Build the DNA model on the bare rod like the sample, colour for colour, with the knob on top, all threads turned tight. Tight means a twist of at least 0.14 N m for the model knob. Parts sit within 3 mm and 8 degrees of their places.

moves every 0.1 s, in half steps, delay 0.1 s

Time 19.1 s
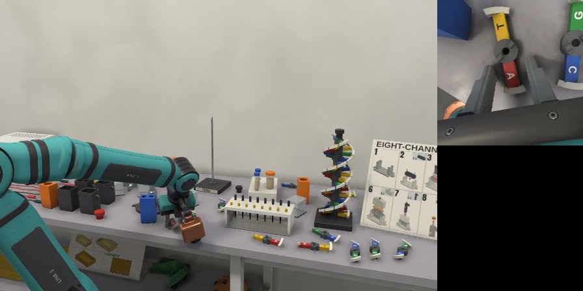C515 R458645553482588543592501538037

hold
R501498498500500500463
hold
hold
hold
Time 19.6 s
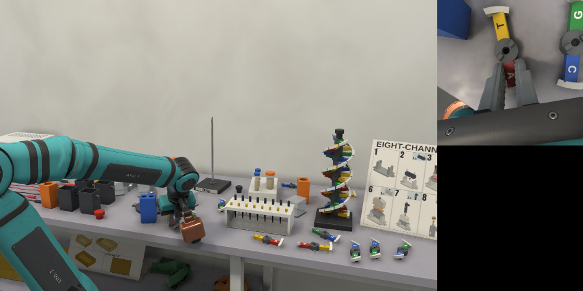C515 R458645552482588543592501538013

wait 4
R499488498
R500476500
R503452505500498500500
R506432514500494500500
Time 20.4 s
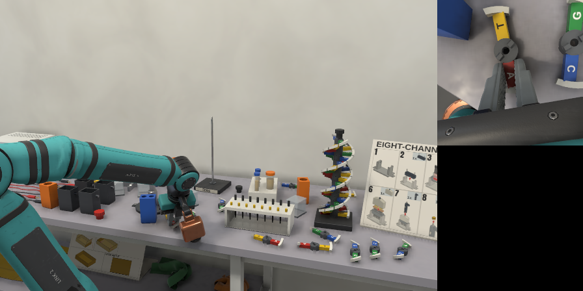C515 R459643552482589543592500538013

R518410532500488500500
R528398551500484500500
R542394576500476500500
R551394595499470502500
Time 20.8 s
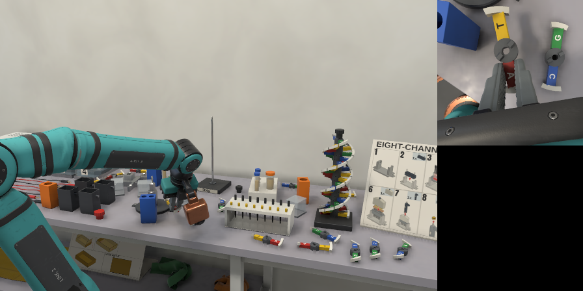C515 R462628558479589541589500545013

R556394606499466502500
R556394613499464502500
R554394612501464502500
R554396612501462502500
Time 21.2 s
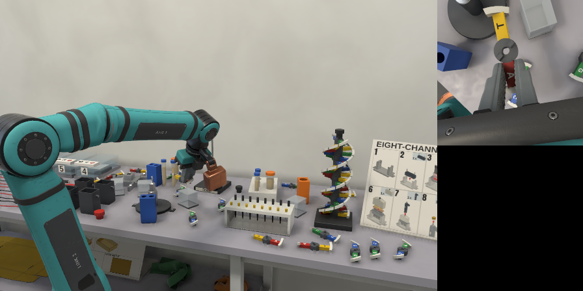C515 R472609577471589535579501562013

R552396612501462502500
R552394612502462501500
R552394614502464501500
R552394614502464501500
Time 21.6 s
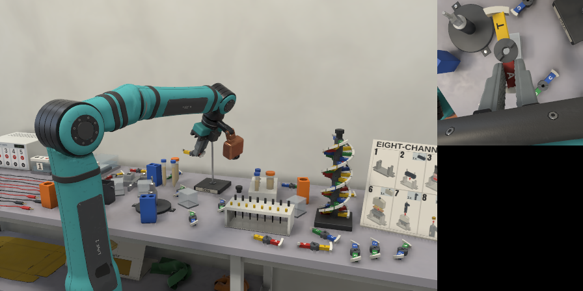C515 R480594594464589528565502576013

R554396614502464501500
R554396612502464501500
R550402605502466501500
R545412595504468501500
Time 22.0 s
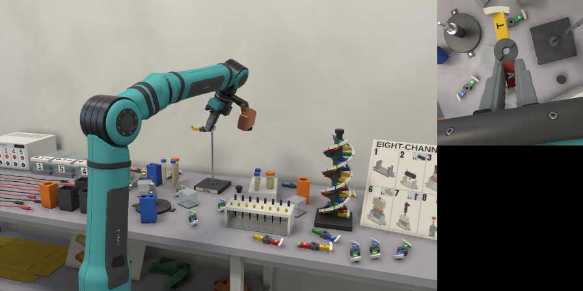C515 R491573616459589519544501590013

R534430574504474501500
R525448552502480501500
R513470528
hold
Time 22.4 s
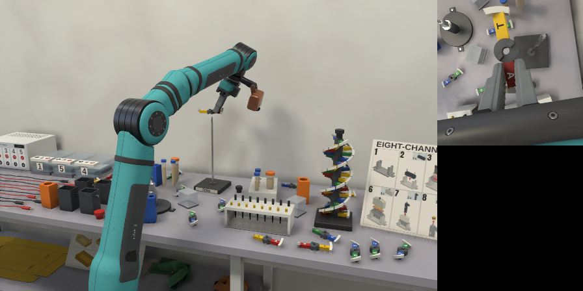C515 R497562629457589513530500595013

R499496502
hold
hold
hold
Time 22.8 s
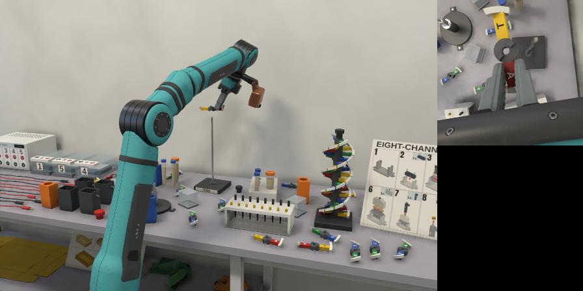C515 R498561630456589513529500596013

hold
R498500506
R498502514502502501500
R498508531
R497512541500504500500
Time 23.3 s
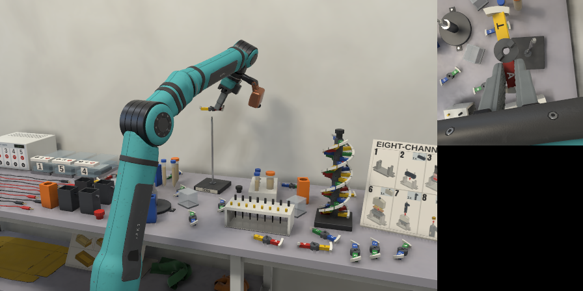C515 R498561631456589513529500596013

R497518543500504500500
R498522539499506502500
R498520524
R499514512
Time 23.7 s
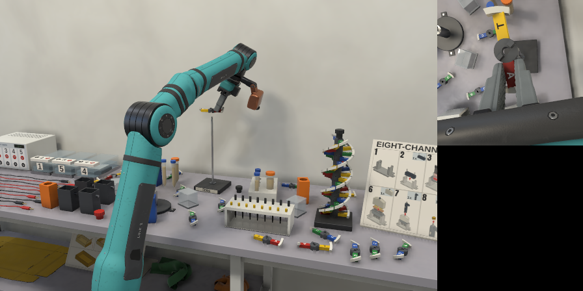C515 R497564638456589514532500595013

R498508501
hold
hold
hold
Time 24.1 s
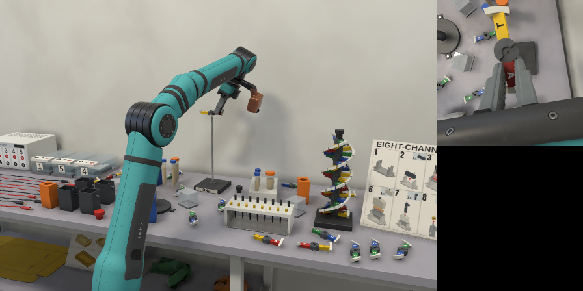C515 R497567640456589515533500595013

R501498498
R501502498
R502506501
R500508500
R500508500
R499510498
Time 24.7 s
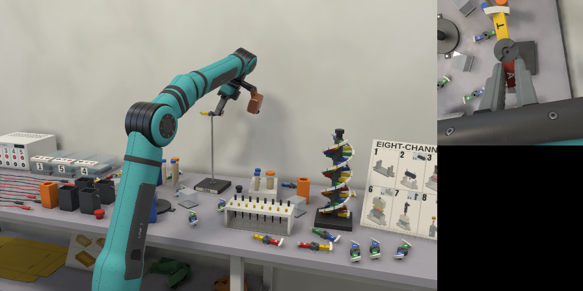C515 R498568640456589515533500595013

R499510498
R499510498
R499510498
R499510498
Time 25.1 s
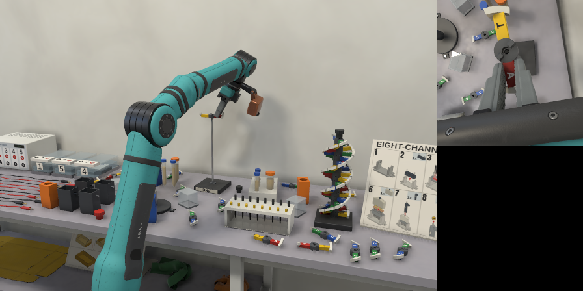C515 R497570640456589515533500594013

R499508498
R501504498
R501502498
hold
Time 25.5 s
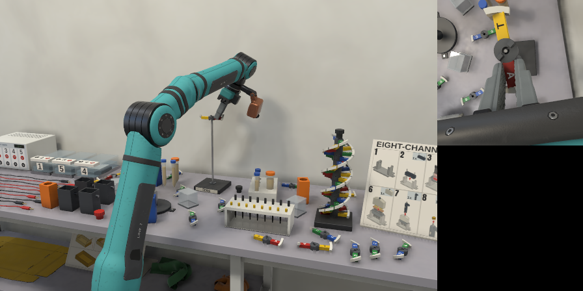C515 R497572640456589515533500595013

R499498498
hold
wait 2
R499504498
R499508498
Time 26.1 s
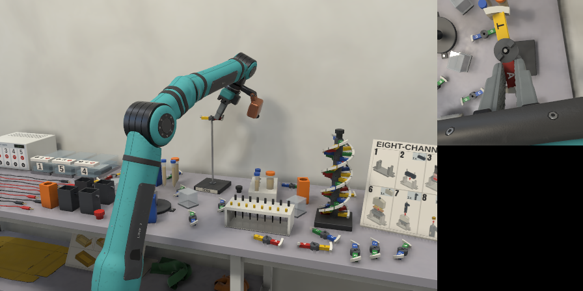C515 R498572640456589515533500595013

hold
hold
hold
R501508498501498498500
R501524498501496498500
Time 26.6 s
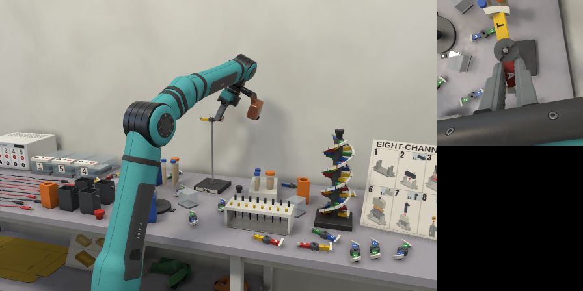C515 R497574640456589515533500595013

R501550498500492500500
R498574499500488500500
R499600502500484500500
R499614502500480500500
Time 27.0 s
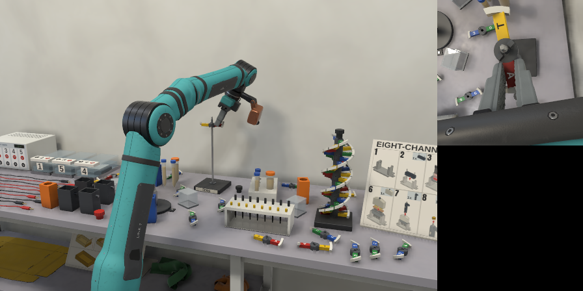C515 R498583640456589513528500596013

R500622500500480500500
R500624500500480500500
R500624500501480498500
R499624502501480498500
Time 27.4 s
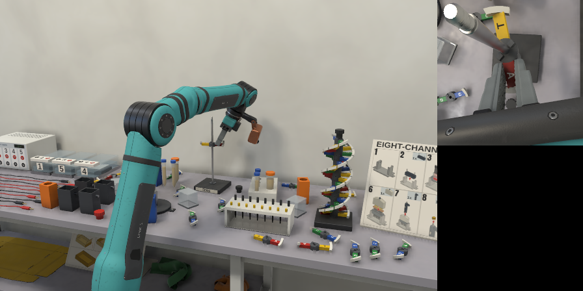C515 R498605641454588507516500599013

R499624502501480498500
R500620500500480500500
R500606500500482500500
R500586500500486500500
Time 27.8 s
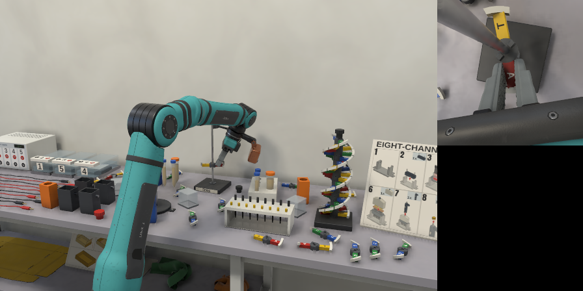C515 R498627642454589502503500600013

R499558498
R499536498
R499516498
hold
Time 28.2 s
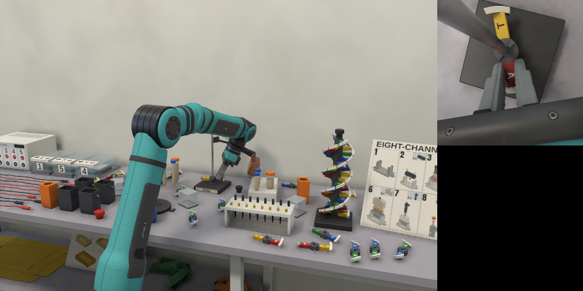C515 R498637642454589500499500600013

R499498498500498500500
hold
hold
R499496498500500500513
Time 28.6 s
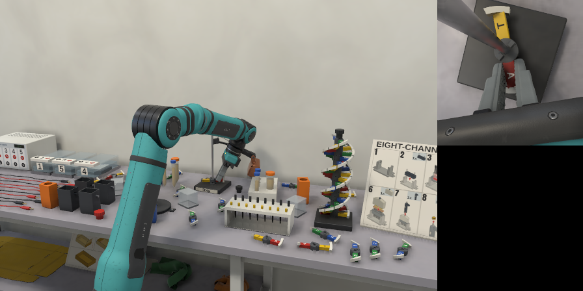C515 R498638642454589499498500600013

hold
hold
hold
R501494498
R501486498
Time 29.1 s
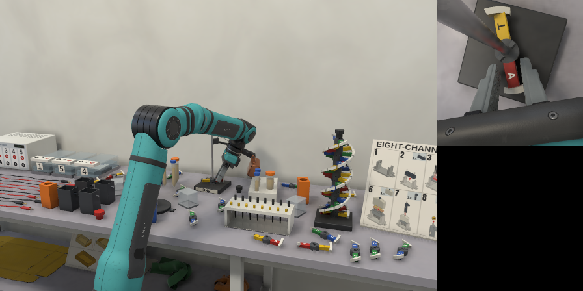C515 R498638642454589499498500600026

R501472498
R500448500
R504430499499500498503
R516422500497502495500
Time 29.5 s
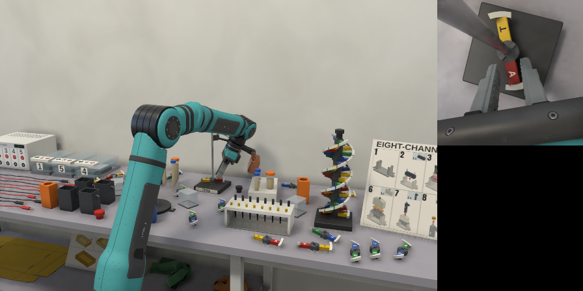C515 R498631642454589499498500600029

R533430501496504491504
R564454501496510484500
R594478499496512476505
R627496491496516468500
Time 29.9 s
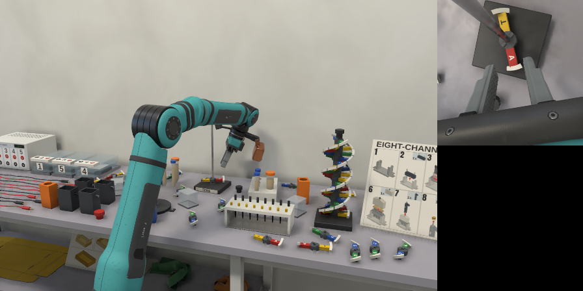C515 R508622642462592499503502600038

R647504484496516462503
R662504476497518460500
R668506469497516458500
R671504466499516458500
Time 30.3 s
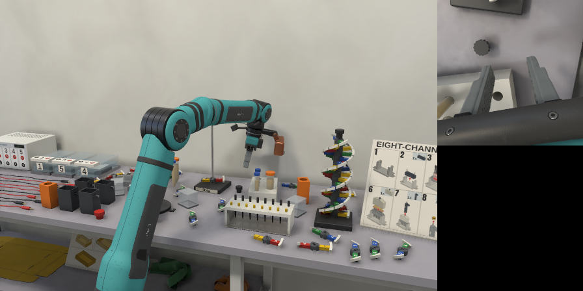C515 R531623640481598499513503599041

R669502459499514456500
R670502455499512456500
R666502452498512456500
R668502448498510456500
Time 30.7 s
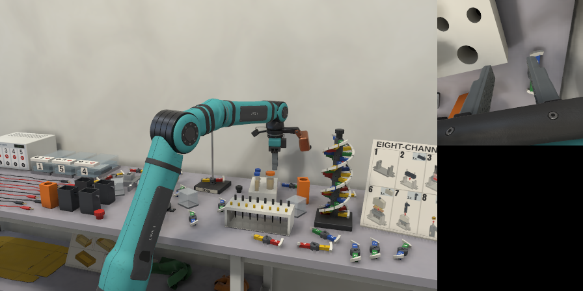C515 R564624631508600499522499598041

R664502445498510456500
R663502441496510455500
R662502438496510455500
R661502436496508455500
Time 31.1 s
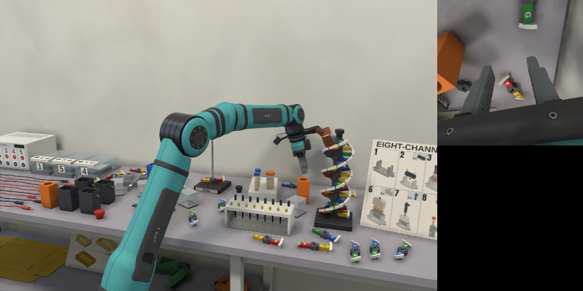C515 R593625622533594495528495596041

R658502431496508455500
R656504429493508457500
R654508430491508458500
R651514431487512463500
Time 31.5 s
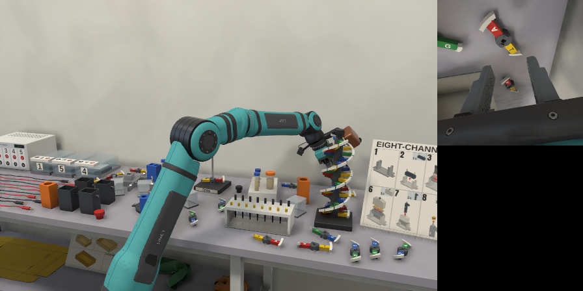C515 R617625611553585491530492595041

R645522434484514469500
R629526438482518476500
R606526444481520485500
R574520458484518489500
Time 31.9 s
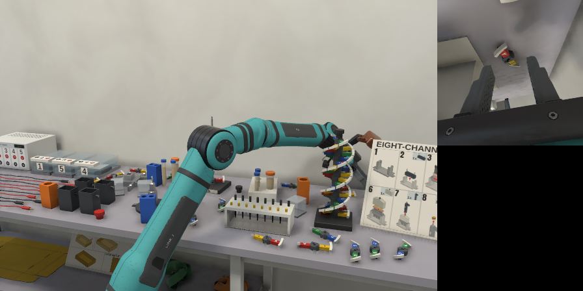C515 R644630598565572476539496592041

R545514473487514494500
R519506484
hold
hold
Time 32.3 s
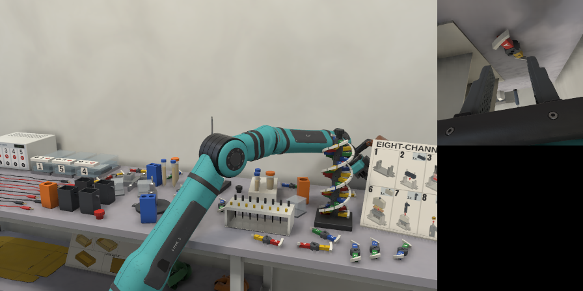C515 R650633594564569468545500590041

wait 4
R498496501
hold
hold
hold
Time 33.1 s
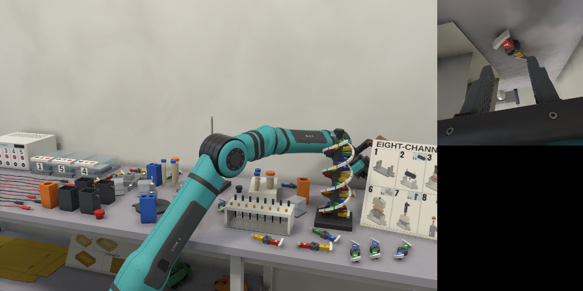C515 R650633595565569468544500590041

R505498495
R515500492
R533506484
R548514478
R555524474
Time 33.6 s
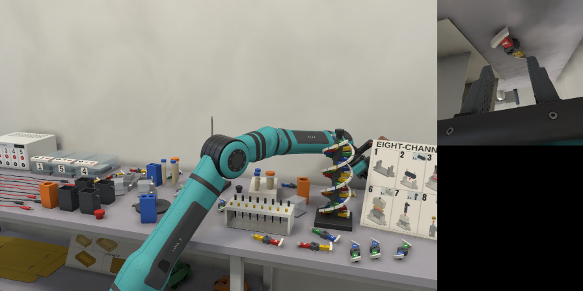C515 R654633593565569468545500590041

R553532473
R539536479
R524538488
R509528496
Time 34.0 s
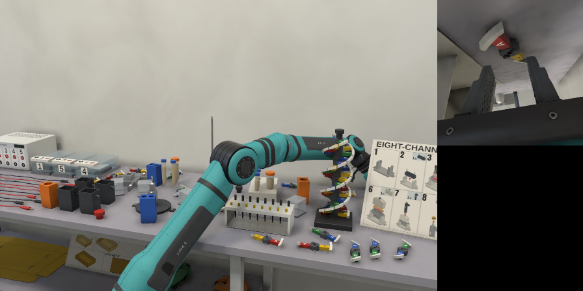C515 R662639589564570468545500590041

R502522499
R498510499
hold
hold
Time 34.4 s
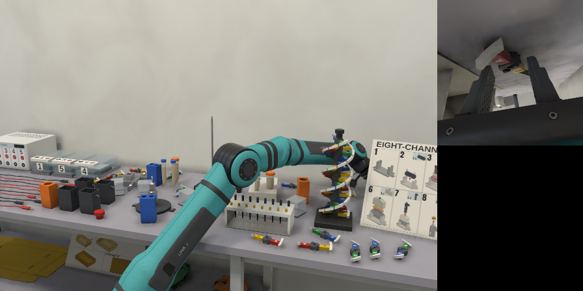C515 R664644589565569468544500590041

hold
hold
R498496499500500500460
R500498500
hold
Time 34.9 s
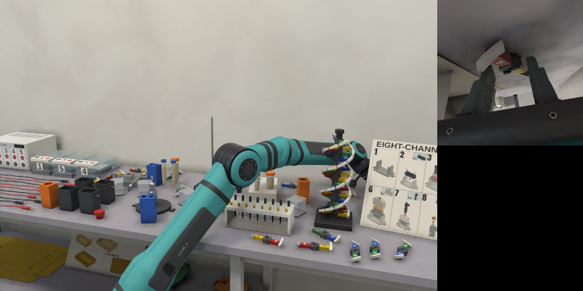C515 R664644589565569468544500590025

hold
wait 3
R494488500
R491476504
R481454509
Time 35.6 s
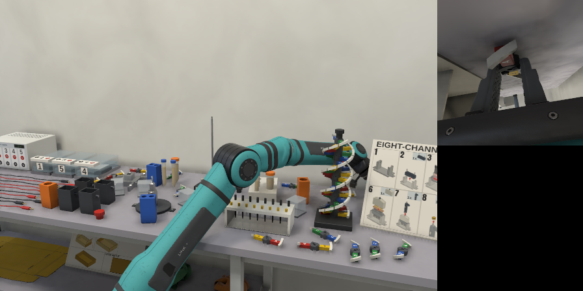C515 R664643589564569468544500590025

R471438517501498498500
R455426527501494496500
R440424538504492495500
R419426544504490495500
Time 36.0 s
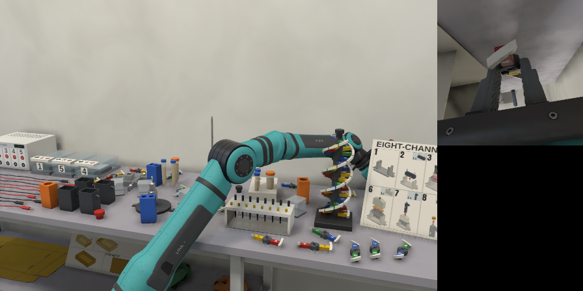C515 R657632593567568470542499591025

R401434545505488495500
R380438538505490495500
R363440523507492498500
R351446505504498501500
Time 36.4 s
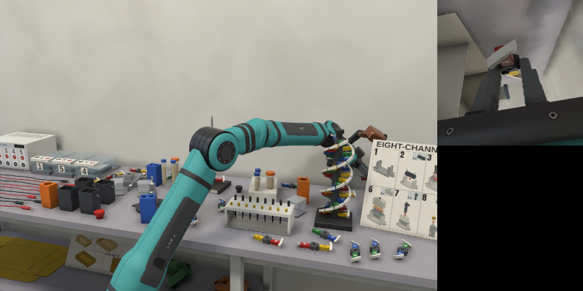C515 R641623600570567476537495593025

R344450486501502504500
R341458473500506508500
R341464461498508508500
R341470452498510506500
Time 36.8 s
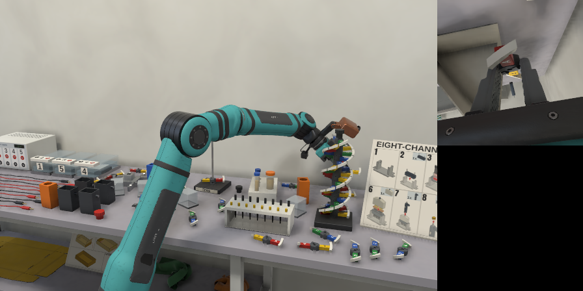C515 R611614597568569475538495592025

R343474445499510504500
R343476436499508504500
R347480431499506504500
R351482424499506502500
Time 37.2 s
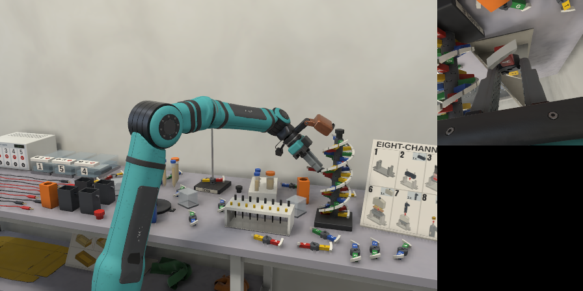C515 R584610587566570472543496590025

R354484419500506500500
R358484413
R359486408498504499500
R362488406
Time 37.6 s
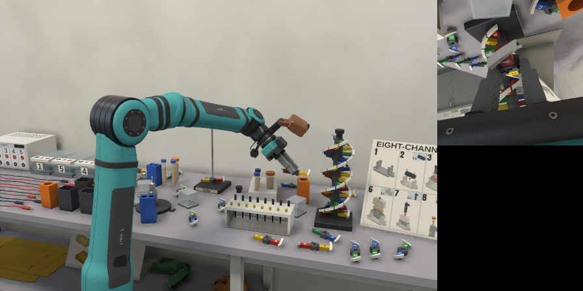C515 R562608574566569471544496589025

R365492403498504499500
R365496401498502499500
R366500399498500499500
R368510400496498499500
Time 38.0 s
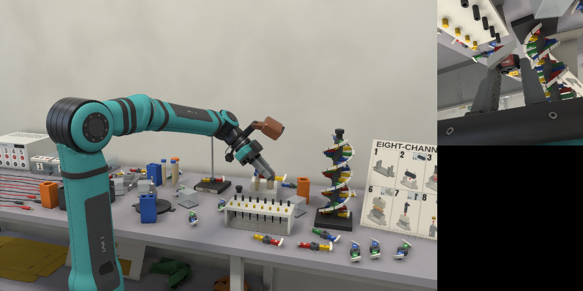C515 R535607556566568469545496589025

R369520402496496501500
R375540410
R379558419497494503500
R392582439499492504500
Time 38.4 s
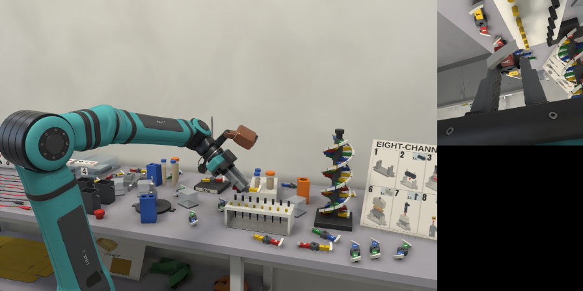C515 R515611542567567469543498590025

R406600458498490506500
R427610478498490506500
R449610490498492506500
R469596498
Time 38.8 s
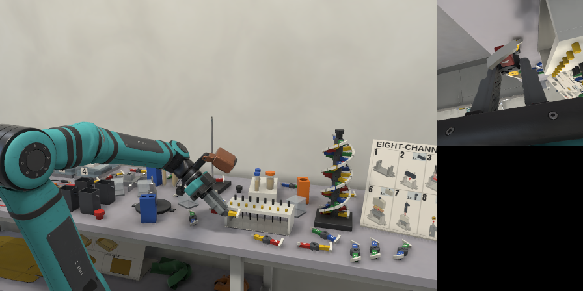C515 R499631535568568473537500593025

R484578500
R494554500
R496536499
R498518499
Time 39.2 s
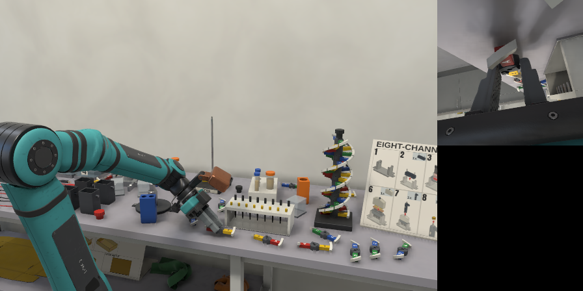C515 R497643535567569473537500593025

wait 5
R501498498
hold
hold
R501498498
hold
hold
R499498498500500500515
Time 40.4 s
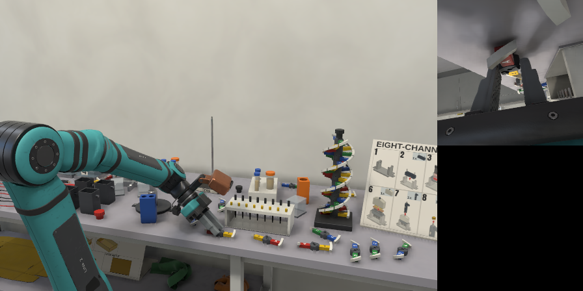C515 R497644535567569473537500593025

hold
hold
hold
hold
R500488500
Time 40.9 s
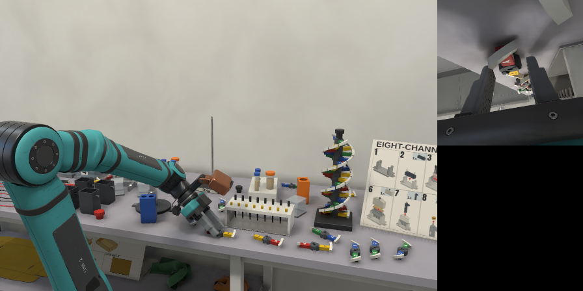C515 R497644534567569473537500593040

R500474500500498500500
R501452498497496503500
R500438494492490506500
R500432492482478512500
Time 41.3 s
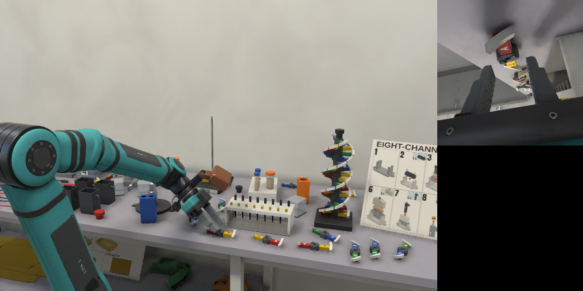C515 R497638534566570474535503594040

R503436488472464517497
R504452486460450524500
R506468487451440528500
R505482491444434530500
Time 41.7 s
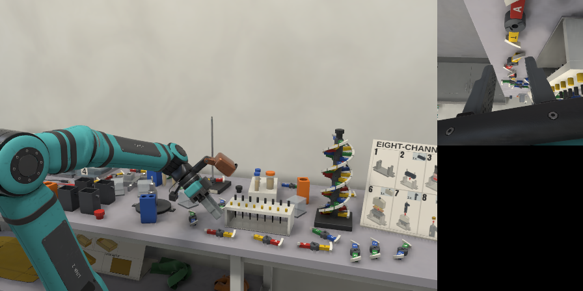C515 R498629532563573476507526596037

R504488495442432530500
R501494496444430530500
R499494498444430530500
R496496499444428530500
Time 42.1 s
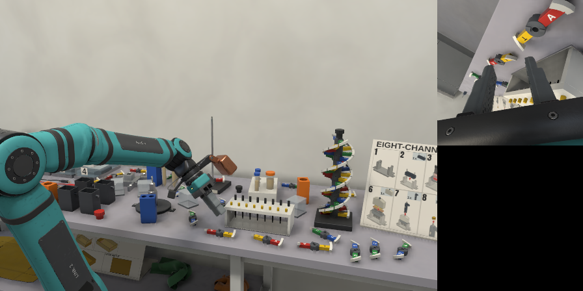C515 R499627532560576476467551580037

R496496499444428530500
R496500499446428531500
R494500498448428531500
R492500500450426532500
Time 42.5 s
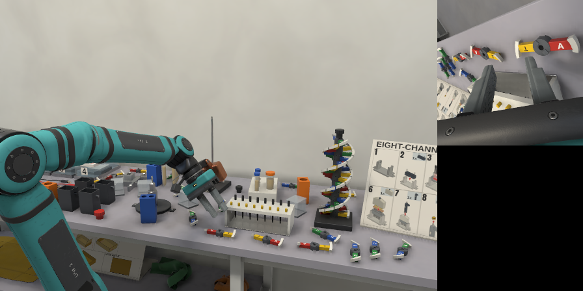C515 R498627532556579475427561530037

R489500501450424532500
R489500501452424532500
R489502501454424533500
R489504503458422534500
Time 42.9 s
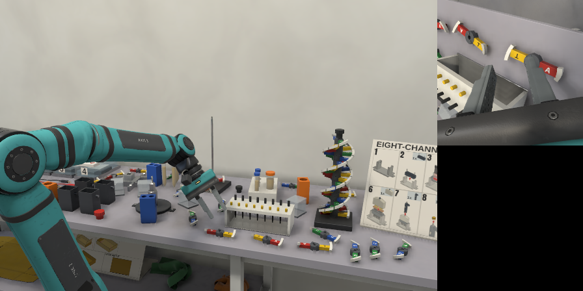C515 R496628532551582476415546476037

R488506505460422533500
R490510508462420533500
R489514509462420531500
R490518514466424526500
